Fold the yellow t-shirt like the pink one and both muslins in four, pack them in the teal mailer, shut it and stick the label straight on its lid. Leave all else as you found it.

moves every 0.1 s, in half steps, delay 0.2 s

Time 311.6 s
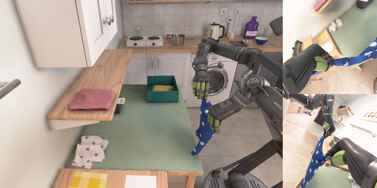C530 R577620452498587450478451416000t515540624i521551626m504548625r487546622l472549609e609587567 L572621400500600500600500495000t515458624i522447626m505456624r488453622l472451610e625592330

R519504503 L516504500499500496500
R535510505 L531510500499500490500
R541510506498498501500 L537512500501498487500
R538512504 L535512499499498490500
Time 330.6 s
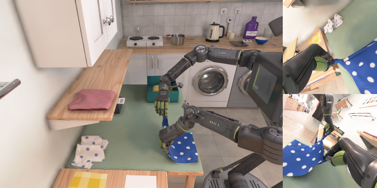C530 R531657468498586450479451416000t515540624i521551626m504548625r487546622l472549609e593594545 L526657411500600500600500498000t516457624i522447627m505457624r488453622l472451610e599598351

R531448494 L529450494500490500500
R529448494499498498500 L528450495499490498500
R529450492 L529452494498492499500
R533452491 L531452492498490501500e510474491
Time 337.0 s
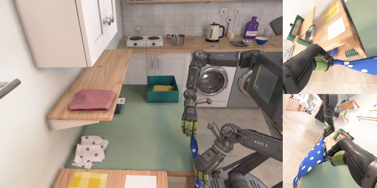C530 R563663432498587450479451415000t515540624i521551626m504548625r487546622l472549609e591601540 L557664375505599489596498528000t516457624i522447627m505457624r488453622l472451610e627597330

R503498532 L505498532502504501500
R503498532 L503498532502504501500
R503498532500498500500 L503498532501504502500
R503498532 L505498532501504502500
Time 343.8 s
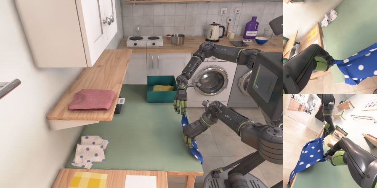C530 R559663479497587450479451416000t516542624i523552626m508549625r487546622l472549609e610596569 L554664422500600497600500506000t516457624i522447627m505457624r488453622l472451610e598599352

R471496500 L471496500502504501500
R471494500 L470496498502502501500
R471496500 L470496498502502501500
R471496500 L471496500502502501500
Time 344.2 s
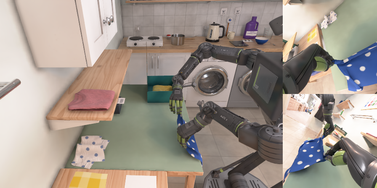C530 R553663479498587450479451415000t516542624i523552626m508549625r487546622l472549609e607596566 L547664422500600498600500503000t516457624i522447627m505457624r488453622l472451610e598598353

R471496500 L473496499502502499500
R472496497 L472496497502502499500e494494508
R472496497 L472494495501504502500t505464479e494492508
R472494497 L472494495
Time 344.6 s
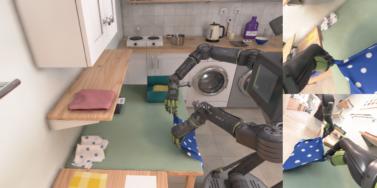C530 R546662479498587450479451415000t516542624i523552626m508549625r487546622l472549609e604596562 L540664422501600500600499502000t516457624i522447627m505457624r488453622l472451610e597599354

R472494495 L472494495500502500500
R473492493 L472492495500502500500
R473494493 L473494493
R472492495 L473494493500502500500
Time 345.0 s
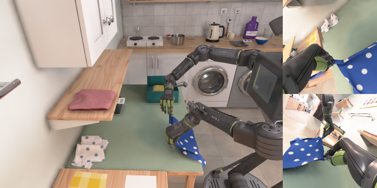C530 R539662478497587450479451415000t516542624i523552626m508549625r487546622l472549609e600597557 L534663421500600500600500500000t516457624i522447627m505457624r488453622l472451610e596597355

R472492495 L471494493500504500500
R472494495 L472494495
R474494495 L474494495501502502500
R474494495 L474494495501502502500
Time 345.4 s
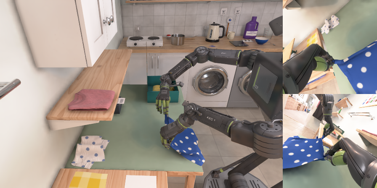C530 R532661477498587450479451415000t516542624i523552626m508549625r487546622l472549609e597598552 L527662420501600500600499498000t516457624i522447627m505457624r488453622l472451610e595597356

R476494494 L475494492500502500500
R486496495 L484494496500502500500
R498496499
hold
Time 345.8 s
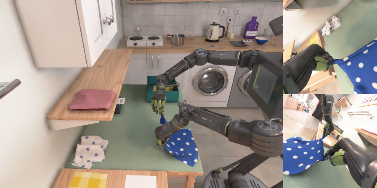C530 R526660476497587450479451415000t516542624i523552626m508549625r487546622l472549609e594600546 L521661419501600500600499496000t516457624i522447627m505457624r488453622l472451610e594597358

hold
hold
hold
hold
R516500498 L516498498
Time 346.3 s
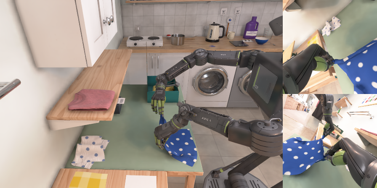C530 R526660476497587450479451415000t516542624i523552626m508549625r487546622l472549609e593600545 L521661419500600500600500496000t516457624i522447627m505457624r488453622l472451610e593597358

R531500494 L531496494e508492485
R538500494498500501500 L539496491
R540500493 L538494494
R535498493 L536494494
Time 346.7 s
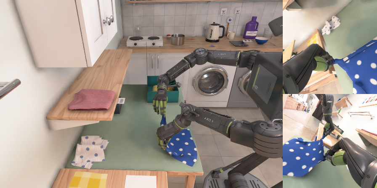C530 R530661475497587450479451415000t516542624i523552626m508549625r487546622l472549609e595599548 L525661418500600500600500496000t516457624i522447627m505457624r488453622l472451610e595597356

R533502493499498498500 L535496493
R533506493 L536502494
R534508495500498500500 L536504496
R534508497 L536506496
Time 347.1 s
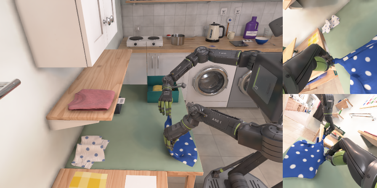C530 R537661473498586449480450416000t516542624i523552626m508549625r487546622l472549609e597599553 L532660416500600500600500496000t516457624i522447627m505457624r488453622l472451610e598596352

R532508497501498502500 L536506496
R532508497 L536506496
R532508497 L536506494
R532508495500498500500 L536506494e511498489
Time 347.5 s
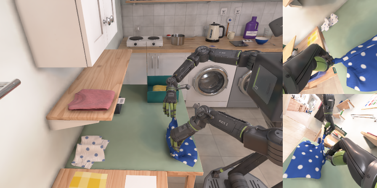C530 R544663472498586450481450415000t516542624i523552626m508549625r487546622l472549609e600599557 L540662415500600500600500496000t516457624i522447627m505457624r488453622l472451610e601597348

R532508495501498502500 L536506496
R531512498501498502500 L534510497
R529518498498498501500 L532516497
R526518497498498501500 L529518498
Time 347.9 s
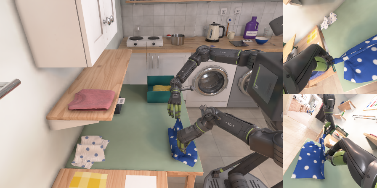C530 R551666472498586450482450415000t516542624i523552626m508549625r487546622l472549609e602599560 L547664414500600500600500496000t516457624i522447627m505457624r488453622l472451610e604597345

R524520498499498502500 L529520498
R525520500499496502500 L528522497
R525520500 L528522497
R525520500498498501500 L529522498
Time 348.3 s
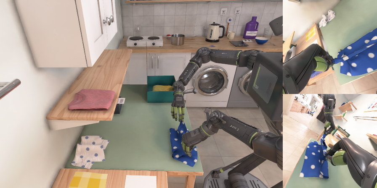C530 R556670471498586449484449415000t516542624i523552626m508549625r487546622l472549609e604603562 L553669414500600500600500496000t516457624i522447627m505457624r488453622l472451610e606600344

R524522498496498501500 L529522498
R522524498496498501500 L527524499
R520524499496500501500 L522524498
R519526501496500501500 L520526497e502508499
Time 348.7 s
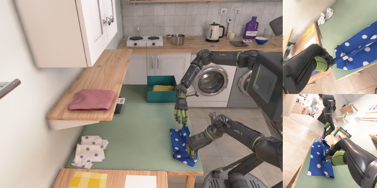C530 R561675471498585447486447416000t516542624i523552626m508549625r487546622l472549609e606607563 L559674413500600500600500496000t516457624i522447627m505457624r488453622l472451610e608603342

R517528502494500502500 L518528499
R515530500494500500500 L518530499
R515528500496500499500 L518528499
R510516499498500501500 L512516499
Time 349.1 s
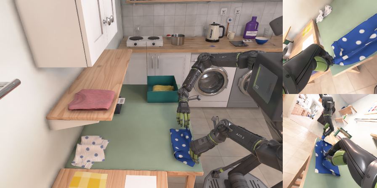C530 R565681470498583444487444418000t516543624i523552626m508548625r487546622l472549609e608613564 L563680413500600500600500496000t516457624i522447627m505457624r488453622l472451610e609606342

hold
hold
R502498501
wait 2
R502504499498500501500 L502504499
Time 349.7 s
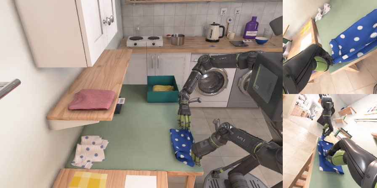C530 R566684470498582443486443419000t516542624i523552626m508548625r487546622l472549609e609617564 L564684413500600500600500496000t516457624i522447627m505457624r488453622l472451610e609608342

R504510501496500501500 L504510499
R504514501496500499500 L506512500
R504514501496500499500 L506512500
R504514501494500502500 L504512499
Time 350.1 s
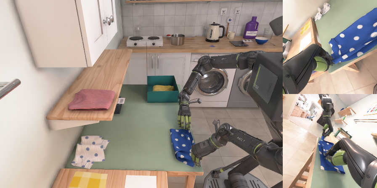C530 R567686470498581441487441420000t516542624i523552626m508548625r487546622l472549609e610619563 L565685412500600500600500496000t516457624i522447627m505457624r488453622l472451610e609609342

R504510501 L504510499
R504506501 L504506499
hold
hold
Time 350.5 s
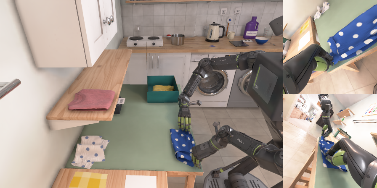C530 R567689470497579439487439422000t516542624i523552626m508548625r487546622l472549609e611622563 L565688412500600500600500496000t516457624i522447627m505457624r488453622l472451610e610610342

hold
Rt504533482i496478490m497491495r500502500l500501500 Lt504469482i497522490m500504496r500498500l500498500
R502496499t501515492i498493497m497501498r500508500l498507501 Lt502488494i498506497m499490502r499489501l498491501
Rt500493500i499506499m499515502r499515500l500513500 Lt499514500i499487499m499477503r499479501l498478501
R500494500t500485501i499512500m500514502r500515500l501515500 Lt499523501i500483499m499476502r500478500l500481500
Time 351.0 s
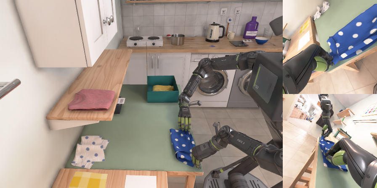C530 R567689470497579439487439422000t515544623i522553626m504545623r487548622l472550609e611622563 L565688412500600500600500496000t516456624i522446627m506456623r488451622l472450610e610611342

R501494502t501482502i498515499m500510500r500511500 Lt499528502i499481499m499475502l501488499
R502492501t500489501i499508499m500508500l501506500 Lt500514501i500490500m499488500r501493499l501493499
Rt500497500i500501499 Lt500504500m499496500l501495499
R502494499 Lt500499500i500501500
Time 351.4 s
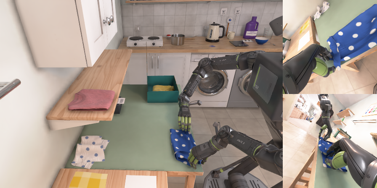C530 R567688470498579439487439422019t515529624i521566626m504560624r487564622l472566610e611622563 L565688412500600500600500496036t515479624i521427626m505428626r487428622l471429610e610611342

R500494500i500498500
R500494500
hold
hold
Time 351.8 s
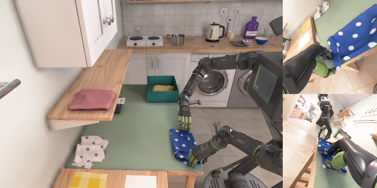C530 R567687470497579439487439422022t515528624i521565625m504565625r487565622l473567610e611621563 L565688412500600500600500496038t515480624i521427626m504427626r488426622l472425609e610611342

hold
R505496509 L502494499
R505496519 L501492496
R505494526498500499500 L500490494
R505494526 L502492493
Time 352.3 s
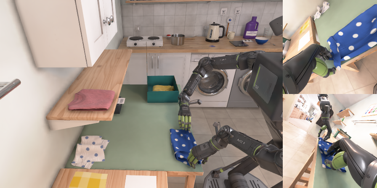C530 R567687472497579439487439422022t515528624i521565625m504565625r487565622l473567610e611621564 L565688412500600500600500496038t515480624i521427626m504427626r488426622l472425609e610610342

R504494524 L503492495
R504494522502500499500 L500490494
R503490520506500500500 L500484492501504502500
R503484518509500502500 L500480492502506501500
